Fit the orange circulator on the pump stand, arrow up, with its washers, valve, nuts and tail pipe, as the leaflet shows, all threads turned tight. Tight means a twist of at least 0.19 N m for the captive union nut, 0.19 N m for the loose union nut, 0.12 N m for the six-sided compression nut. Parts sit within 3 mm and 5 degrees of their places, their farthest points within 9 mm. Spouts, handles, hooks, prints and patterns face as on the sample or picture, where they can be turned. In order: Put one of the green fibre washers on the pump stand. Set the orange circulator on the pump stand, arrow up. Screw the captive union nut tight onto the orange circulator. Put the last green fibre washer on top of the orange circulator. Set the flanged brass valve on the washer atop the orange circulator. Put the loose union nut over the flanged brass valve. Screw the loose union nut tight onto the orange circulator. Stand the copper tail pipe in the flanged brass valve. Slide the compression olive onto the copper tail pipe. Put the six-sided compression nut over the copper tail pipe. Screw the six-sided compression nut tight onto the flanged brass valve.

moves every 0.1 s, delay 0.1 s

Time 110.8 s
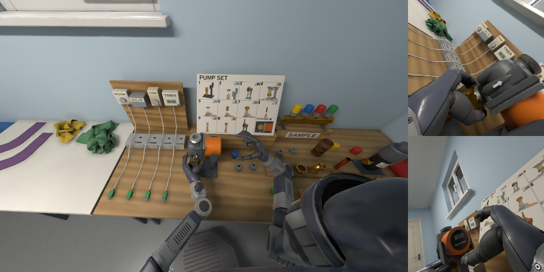C548 R541622340400500502502429571089t515495624i524599625m506598626r490540566l479539559e562633253 L492640341533500594594500467049t515485624i523420625m505422625r490457556l478458551e456633223 E486549

hold
hold
Lt500474494i500514498m501511498
L499499498500500500500
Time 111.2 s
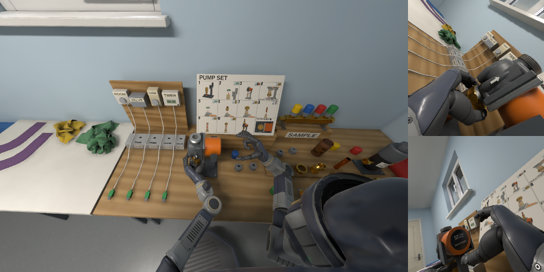C548 R541622340400500502502429571089t515495624i524599625m506598626r490540566l479539559e562633253 L493640341522500597597500478049t516485624i523420625m505422625r490457556l478458551e465632223 E486549

hold
hold
hold
hold
L499499499500500500500
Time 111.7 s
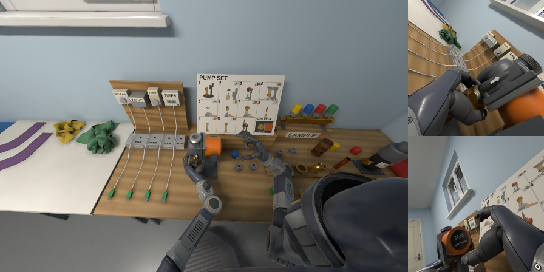C548 R541622340400500502502429571089t515495624i524599625m506598626r490540566l479539559e562633253 L493640341522501598598499478049t516485624i524420625m505422625r490457556l478458551e466632223 E486549

hold
L499499498
hold
Lt499482497i499509499m501507499
L499498497502500501500t500496500i500502500m500502500
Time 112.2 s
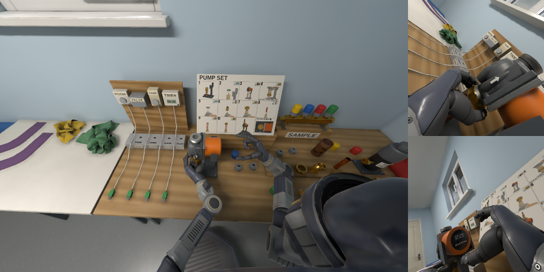C548 R541622340400500502502429571089t515495624i524599625m506598626r490540566l479539559e562633253 L493640341522501598598499478049t516485624i524420625m505422625r490457556l478458551e466631223 E486549

L498497497t500501500i500499500m500499500
L499497497501500501500t500502500i500498500m500498500
L499498497501500501500t500502500i500496500m500496500
Lt500505500i500495500m500496500r500501501l500500501
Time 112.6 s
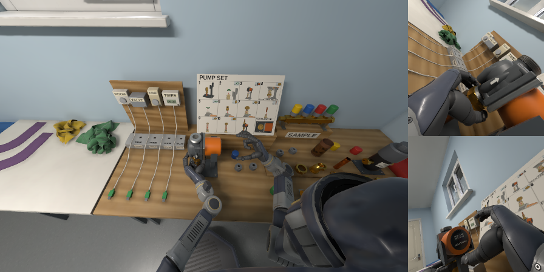C548 R541622340400500502502429571089t515495624i524599625m506598626r490540566l479539559e562633253 L492640341522500598598500478056t515489624i524417626m505418626r490457556l478458551e465632223 E486549

Lt500504500i500497500m501497500r500502503l500501504
Lt500502500i500501500r501503504l500501503
L500500500500501500500t500499500r500501506l501502505
L499500500500505500500r500501505l501500503
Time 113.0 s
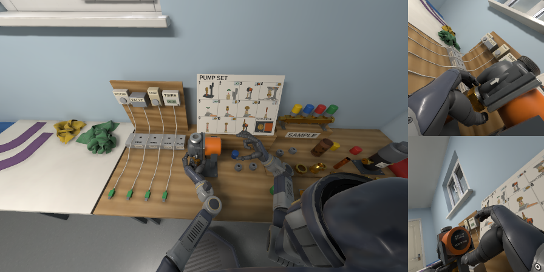C548 R541622340400500502502429571089t515495624i524599625m506598626r490540566l479539559e562633254 L493640341522500598598501478061t515492624i524415626m506416626r490460560l478459554e465632223 E486549

L497500499500510500500r500501503l500500503
L495499499500519500500r500500502l500500502
L495499500500525500500r500500502
L495499501500528500500e432498511
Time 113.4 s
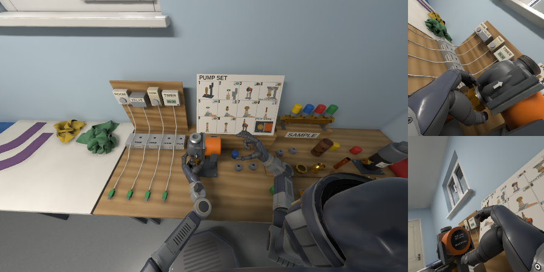C548 R541622340400500502502429571089t515495624i524599625m506598626r490540566l479539559e562633254 L492640341542500591591501458060t515491624i524416626m506416626r490460564l478460558e453634223 E486549

L496499501500528500500r500500502l501500501e439492512
L496500501500528500500
L498499502500528500500l500501501
L496500502500528500500
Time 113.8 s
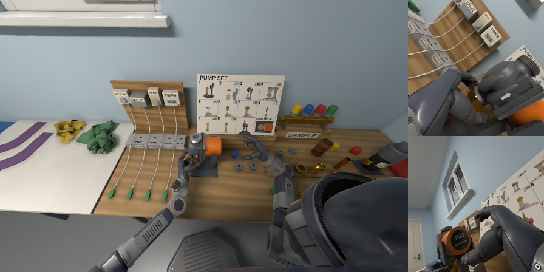C548 R541622340400500502502429571089t515495624i524599625m506598626r490540566l479539559e563633254 L493640341580500561561501420060t515491624i524416626m506416626r490460566l479460559e420629231 E486549

L496501502500528500500
L497500504500528500500
L498499505500527500500i499501500l501500500
L498498504500527500500
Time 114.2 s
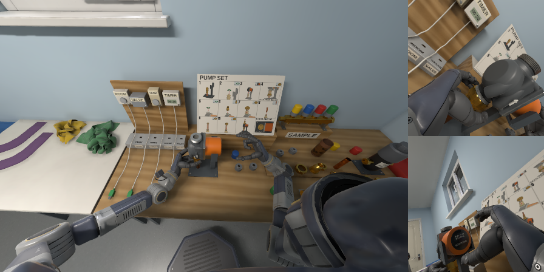C548 R541622340400500502502429571089t515495624i524599625m506598626r490540566l479539559e563633254 L493640341596500527527501404060t515491624i524416626m506416626r490460566l478461560e402613252 E486549

L499497504500528500500
L500497504500528500500
L500498504499526500500e524480535
L500499503499522500500e522496520
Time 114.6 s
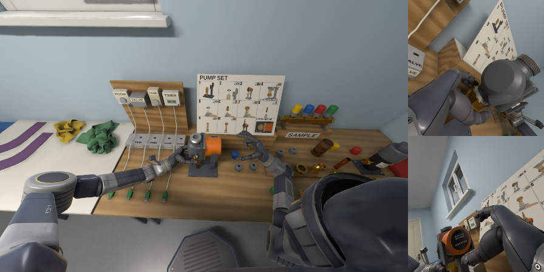C548 R541622340400500502502429571089t515495624i524599625m506598626r490540566l479539559e562633253 L492640341599501485485501401060t515491624i523416626m506416626r490460566l479461560e402590279 E486549

L500499501499515500500
L500499499499507500500
L499499499500502499500
hold
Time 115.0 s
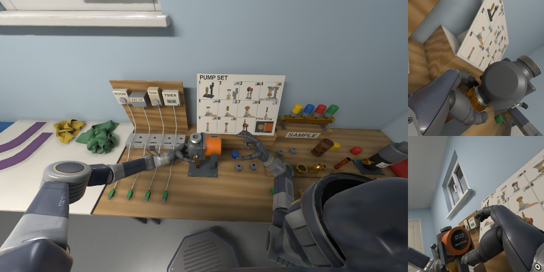C548 R541622340400500502502429571089t515495624i524599625m506598626r490540566l479539559e562633253 L492639341594501466466500406060t515491624i523416626m506416626r490460566l479461560e409588285 E486549

hold
L500500499t500495500i500505500m500506500e499504497
L501500499500499500500e498505495
L500499498499497500500m500506500e495505494
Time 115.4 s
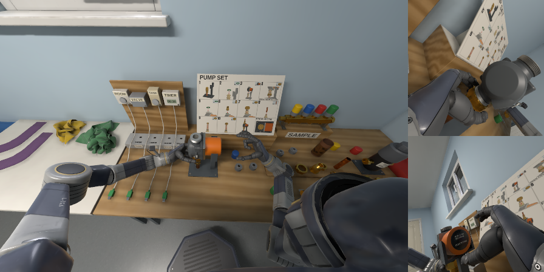C548 R541622340400500502502429571089t515495624i524599625m506598626r490540566l479539559e562633253 L492640341594500466466500406055t515489625i523418626m506418626r490460566l479461560e409589285 E486549

L500499497500495500500t500497500i500501500m500502499e491506490
L499499497500490500500t501486499i500506499m500507498r500500498l500500498
L499500496500485500500t501477496i499511498m500511496r500500497l500500497
L498500495500478500500t502474495i499513498m500513497r500500497l501500497
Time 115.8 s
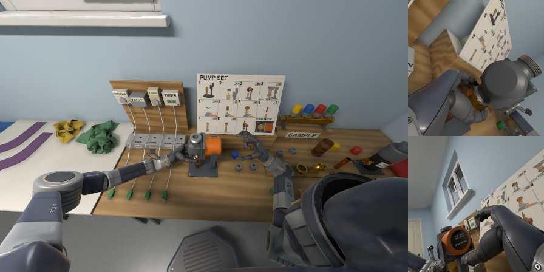C548 R541622340400500502502429571089t515495624i524599625m506598626r490540566l479539559e562633253 L493640341598500481481500402050t515486625i524420625m506421625r490460565l479461558e403594277 E486549

L498500494500472500500t501474495i499515498m500514497r500500497l501499497
L499500493501470500500m500514497r500500497
L499499493501469500500r500500497l500500498e521562423
L499500493500470500500r500500497l500500498e543559422
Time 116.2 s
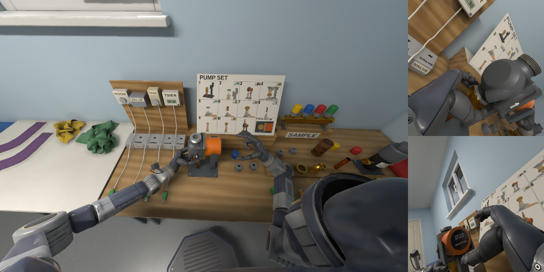C548 R541622340400500502502429571089t515495624i524599625m506598626r490540566l479539559e562633253 L493640341598500519519500402049t516485624i524420625m506421625r490460561l479460555e399608257 E486549

L500500493500472500500e562550427
L500500494500473500500r500499497l500499498e569536441
L501498495501475500500e557520463
L501497496502475500500e538510486
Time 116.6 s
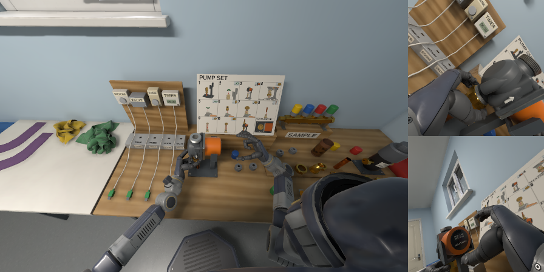C548 R541622340400500502502429571089t515495624i524599625m506598626r490540566l479539559e562633253 L492640341579500561561500421049t516484625i524419626m506421626r490460558l479460552e428632224 E486549

L502497496501472500500i498516497r499499499l500499499e531506501
L502498496500469500500e540506504
L503499495500469501500e558504499
L503500495500471501500t502473494i499513498r500499499l500499499
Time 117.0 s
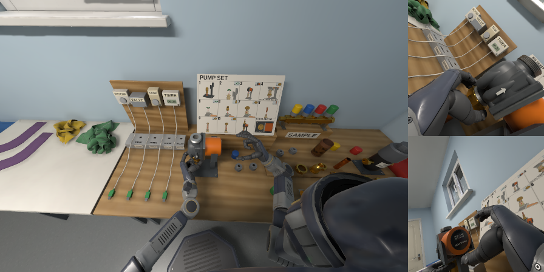C548 R541622340400500502502429571089t515495624i524599625m506598626r490540566l479539559e563633253 L493640341551500586586500449049t515486625i523421625m505422625r490459557l478459552e440634224 E486549

L503499495500477500500
L502499496501484500500
L501499497501492501500
hold
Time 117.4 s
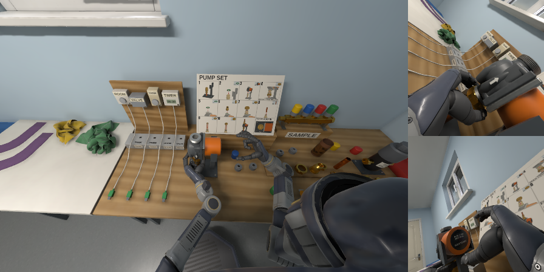C548 R541622340400500502502429571089t515495624i524599625m506598626r490540566l479539559e562633253 L493640341522501598598500478049t516485624i523420625m505422626r490458556l478458551e465632223 E486549

L499499497
L499499497501500500500
hold
hold
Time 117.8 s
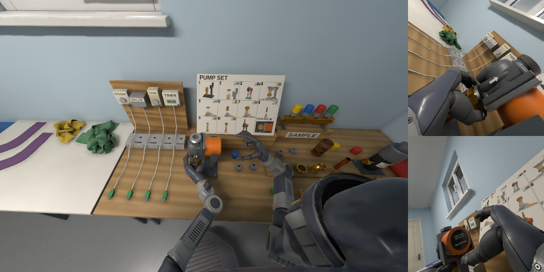C548 R541622340400500502502429571089t515495624i524599625m506598626r490540566l479539559e562633253 L493640341521500598598500479049t515485624i523420625m505422626r490458556l478458551e467631223 E486549

L499499498500500500500
hold
hold
hold
Lt500481497i499511499m501510498r500499500
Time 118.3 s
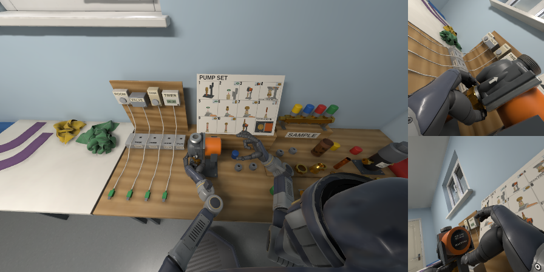C548 R541622340400500502502429571089t515495624i524599625m506598626r490540566l479539559e562633253 L493640341520501598598499480049t515485624i523420625m505422626r490458556l478458551e467631223 E486549

Lt500493500i500504500m500503500
L499499497501501501500t500501500i500499500m500499500r500501500
Lt500502500i500498500m500498500r500501500
Lt500502500i500497500m500497500
Lt500503500i500496500m500496500
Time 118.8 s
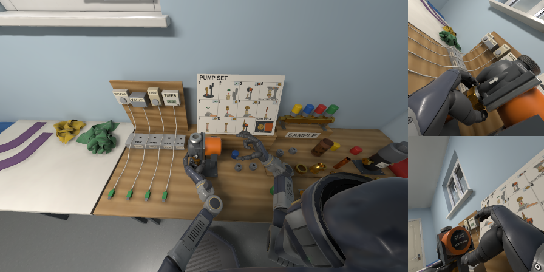C548 R541622340400500502502429571089t515495624i524599625m506598626r490540566l479539559e562633253 L493640341521501598598500479054t515488625i524418625m505419626r490458556l478458551e467631223 E486549

Lt500504500m501497499r500500503l500502503
Lt500502500i500499500r500501503l501503505
L499500499500501500500i500501500r500501507l500501503
L498500499500504500500l501501505
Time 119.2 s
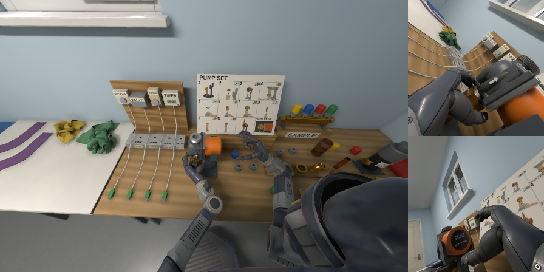C548 R541622340400500502502429571089t515495624i524599625m506598626r490540566l479539559e562633254 L493640341521500598598500479061t515491625i524415625m506416625r490459559l478460554e467631223 E486549

L497500499500508500500
L496499500500517499500r500500502l501501504
L496499500500525499500r500500502l500500502
L496498500501528500500r500500502
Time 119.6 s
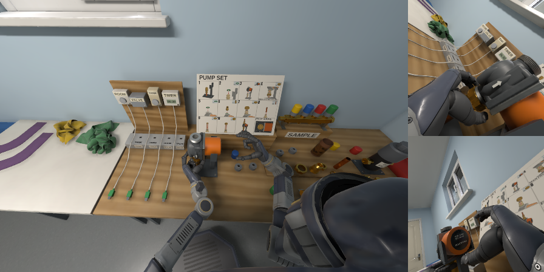C548 R541622340400500502502429571089t515495624i524599625m506598626r490540566l479539559e562633254 L492640341540500592592500460060t515491625i524416625m506416625r490460564l479461559e456633223 E486549

L495499501501528500500e435494513
L496500502500528500500e445489512
L496500502499528500500e447484519
L498499501500528500500e442475534
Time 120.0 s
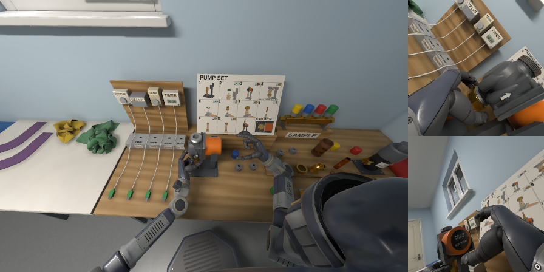C548 R541622340400500502502429571089t515495624i524599625m506598626r490540566l479539559e563633254 L493640341574500567567500426060t515491625i524416625m506416625r490460566l479461560e428631228 E486549

L497501502500527500500
L496500504500527500500
L497499504500528500500
L498499504500528500500
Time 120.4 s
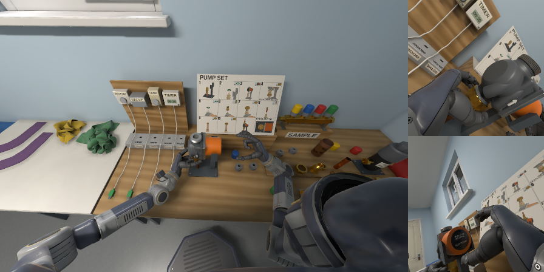C548 R541622340400500502502429571089t515495624i524599625m506598626r490540566l479539559e563633254 L493640341595500530530500405060t515491625i524416625m506416625r490460566l479461560e403615250 E486549

L499498504500528499500
L500497504500528499500
L500497504500527500500e523476538
L500498503499522500500e522493523
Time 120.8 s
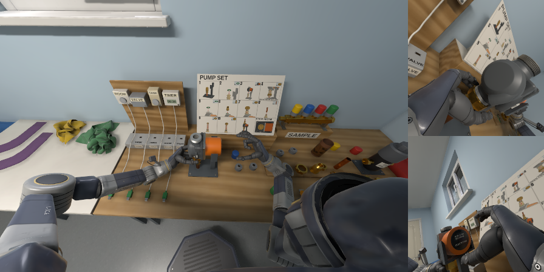C548 R541622340400500502502429571089t515495624i524599625m506598626r490540566l479539559e562633253 L493639341599500487487501401060t515491625i524416625m506416625r490460566l479461560e401591278 E486549

L500500501499517500500
L500499500500509500500e513502508
hold
hold
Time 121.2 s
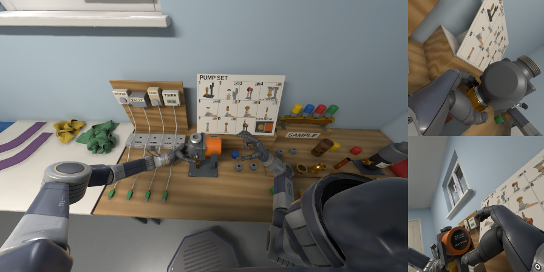C548 R541622340400500502502429571089t515495624i524599625m506598626r490540566l479539559e562633253 L493640341594500467467500406060t515491625i524416625m506416625r490460566l479461560e409589285 E486549

L499500499500500500500
hold
hold
L500499498t500497500i500504500m500504500
Lt500496500i500505500m500505500e498505496
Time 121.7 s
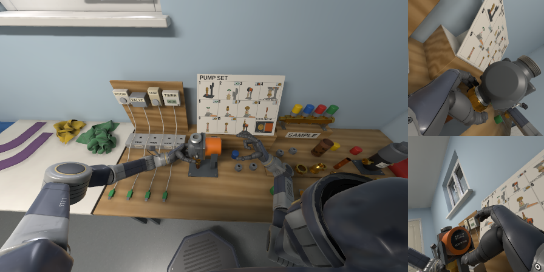C548 R541622340400500502502429571089t515495624i524599625m506598626r490540566l479539559e562633253 L493640341594500467467500406060t515491625i524416625m506416625r490460566l479461560e409589285 E486549

L500499498500498499500i500505500m500505500
L500499498500495499500t500496500i500499500m500499500
L499499497500490500500t500496500i500502500m500502500
L498499496500485500500t500486498i499507499m500507498r500500498l500500498
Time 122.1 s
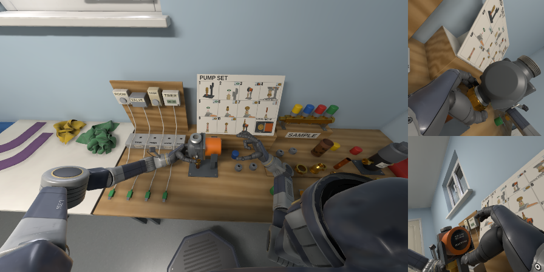C548 R541622340400500502502429571089t515495624i524599625m506598626r490540566l479539559e562633253 L493640341595500470470500405054t515488625i524419625m506419625r490460566l479461560e407591283 E486549

L498500495500478500500t501477496i499513499m500512498r500500497l501500497
L499500494500472500500t501476495i499514498m500513497
L499500493500470500500t501475495i499516498m500515497r500500497l501499497
L500500493500470500500t501475495r500500497
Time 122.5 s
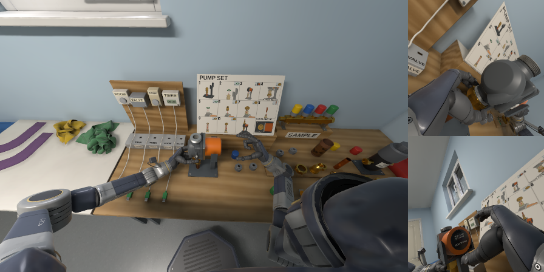C548 R541622340400500502502429571089t515495624i524599625m506598626r490540566l479539559e562633253 L493640341600500502502500400050t516485624i524419625m506420625r490460563l479461557e399601266 E486549

L500500494500470501500l500500498e543563420
L500500493500471501500r500500497l500500498e562552427
L501500493501473500500e568536441
L502498495501475500500r500499497l500499498e557520464
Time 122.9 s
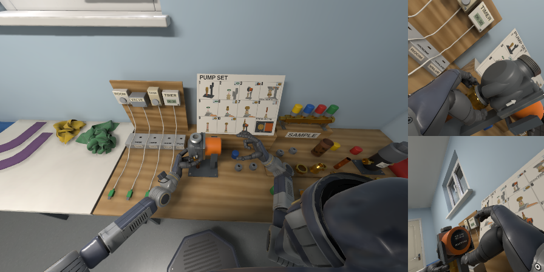C548 R541622340400500502502429571089t515495624i524599625m506598626r490540566l479539559e562633253 L493640341587500550550499413049t516484624i525419626m506420625r490460560l479460554e423630227 E486549

L502497496501475500500e538510486
L502497496501473500500e531506500
L503498496500470500500r499499499l500499498e540505504
L503499496500469500500
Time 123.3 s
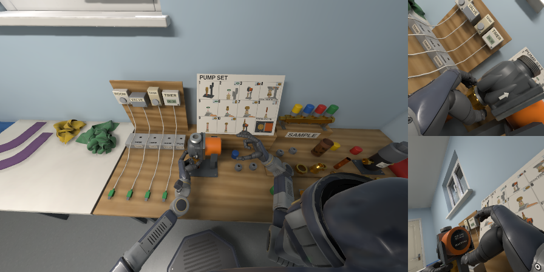C548 R541622340400500502502429571089t515495624i524599625m506598626r490540566l479539559e562633253 L493639341565500576576499435049t515485624i524420626m505421625r490459557l479459552e435633224 E486549

L504500495500471501500
L503499495501476501500t502473495m501512497r500499499
L502499496501484501500
L501499497501493500500
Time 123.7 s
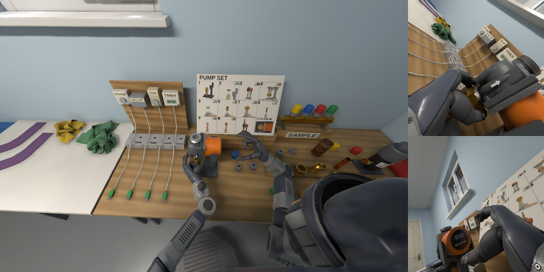C548 R541622340400500502502429571089t515495624i524599625m506598626r490540566l479539559e562633253 L492640341528501596596499472049t516486624i524421626m505422625r490458557l478458551e461633223 E486549

L500498497501498500500
hold
hold
L500499498500500500500
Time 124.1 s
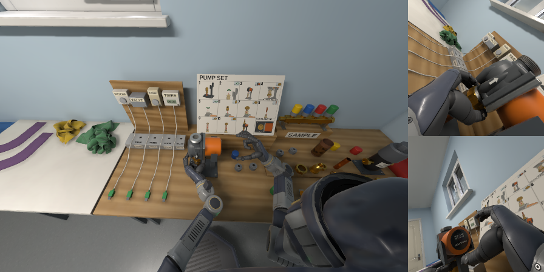C548 R541622340400500502502429571089t515495624i524599625m506598626r490540566l479539559e562633253 L493640341521500598598499479049t516486625i524421626m506422625r490458556l478458551e467631223 E486549

hold
hold
hold
L499499499500500500500
hold
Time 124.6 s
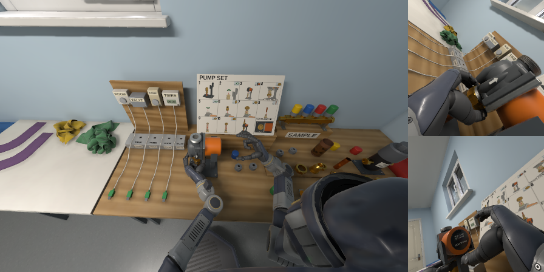C548 R541622340400500502502429571089t515495624i524599625m506598626r490540566l479539559e562633253 L493640341520501598598499480049t516485625i524421626m506422625r490458556l478458551e467631223 E486549

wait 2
Lt501478496i498512498m500511497
L500499498t500491499i499505500m500504499
L500499497501501501500t500501500i500499500m500499500
L500499497t500502500i500498500m500498500
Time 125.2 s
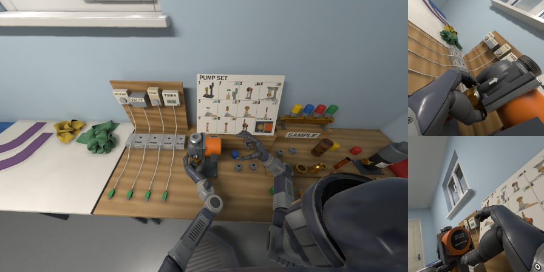C548 R541622340400500502502429571089t515495624i524599625m506598626r490540566l479539559e562633253 L493640341520501598598499480051t515486625i524420626m505421625r490458556l478458551e467631223 E486549

Lt500503500i500497500m500497500
Lt500504500i500497500m500497500
Li500497500m500497500
hold
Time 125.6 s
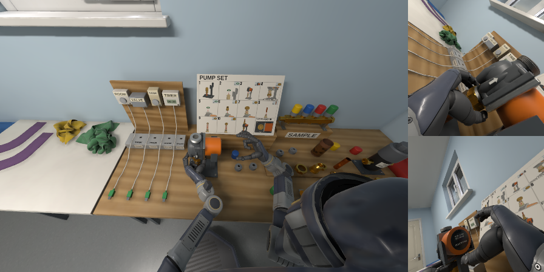C548 R541622340400500502502429571089t515495624i524599625m506598626r490540566l479539559e562633254 L493639341521500598598499479057t515489625i524416626m505417626r490458556l478458551e466631223 E486549

Li501500500
L498500499500503500500i500501500m501500500r500501502l500501502
L497500499500507500500r500501504l500501503
L496499499501515500500t500499500r500503505l501502506
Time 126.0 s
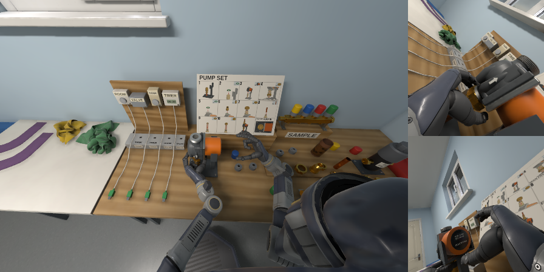C548 R541622340400500502502429571089t515495624i524599625m506598626r490540566l479539559e562633254 L493640341523501597597500477061t515491625i525415626m505416626r490458556l478459551e465632223 E486549

L495499500501523500500r500501506l500501504
L495499501500527500500
L496499501500528500500r500499503l500500502e433495512
L497499501500529500500r500500502e442490512
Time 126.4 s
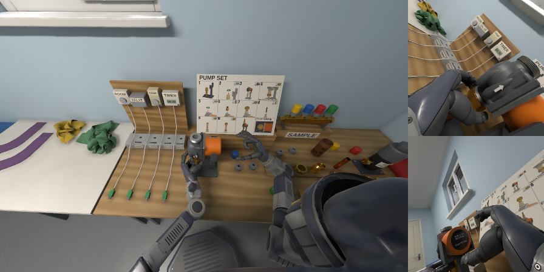C548 R541622340400500502502429571089t515495624i524599625m506598626r490540566l479539559e562633254 L492640341552500586586500448060t515491625i524416626m506416626r490460563l478460556e441634225 E486549

L496500502500528500500r500500502
L497500502500528500500l501500502
L497501502500528500500
L496500503500527500500
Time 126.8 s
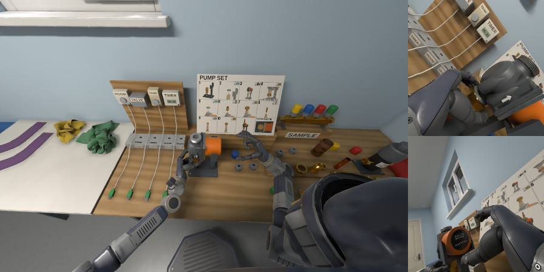C548 R541622340400500502502429571089t515495624i524599625m506598626r490540566l479539559e562633254 L493640341583500556556500417060t515491625i524416626m506416626r490460566l478460558e417627234 E486549

L497498504500527500500
L498498504500528499500
L499498504500528499500
L499497505500528500500
